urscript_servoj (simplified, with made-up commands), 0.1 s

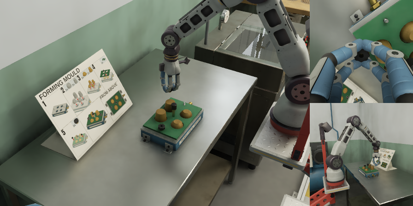R joints -14 27 108 0 44 -133, 784 127 131, 1 0 -100, -84 54 -1, 0, tips 20 -2 145, 18 6 146, -18 5 146, -18 -5 147. Torso joints 430. Base. Camera 189 1232 981, 42 -69 -60, -85 -52 0
servoj([-0.2443, 0.4719, 1.8818, 0.0002, 0.7755, -2.3273])
rq_move(255)
set_thumb([0.020, -0.002, 0.145])
set_index([0.018, 0.006, 0.146])
set_middle([-0.018, 0.005, 0.146])
set_ring([-0.018, -0.005, 0.147])
set_torso([0.430])
set_base([0.000, 0.000, 0.0000])

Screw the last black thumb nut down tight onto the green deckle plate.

servoj([-0.2772, 0.4038, 1.9927, -0.0027, 0.7363, -2.7348])
set_thumb([0.019, 0.006, 0.141])
set_index([0.018, -0.010, 0.138])
set_middle([-0.018, -0.011, 0.138])
set_ring([-0.018, 0.012, 0.138])
set_base([0.000, 0.000, -0.0001])
